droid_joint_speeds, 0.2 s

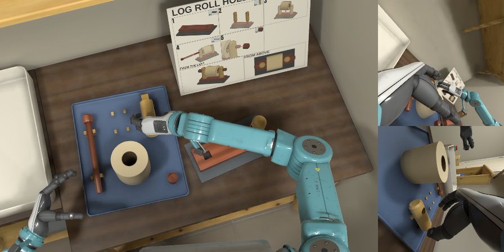R joints 61 25 -74 89 40 -38 -28, 573 -15 96, 63 -3 -78, 9 100 3, 62, tips 15 8 124, 21 85 125, 4 86 125. L joints -8 15 22 105 111 -67 16, 391 232 188, 3 -98 17, -100 -2 9, 96, tips 15 12 123, 21 -106 124, 4 -106 125. Torso joints 350. Base. Camera 78 26 1370, 33 -10 -94, -28 -96 0

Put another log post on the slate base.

[-0.13, -0.21, -0.09, -0.32, -0.28, 0.21, -0.10, 0.35, 0.000, 0.000, 0.000, 0.000, 0.000, 0.000, 0.000, 0.000, 0.000, 0.00, 0.00, 0.00, 0.00, 0.00, 0.00, 0.00, 0.00, 0.000, 0.000, 0.000, 0.000, 0.000, 0.000, 0.000, 0.000, 0.000, 0.000, 0.000, 0.000, 0.00]
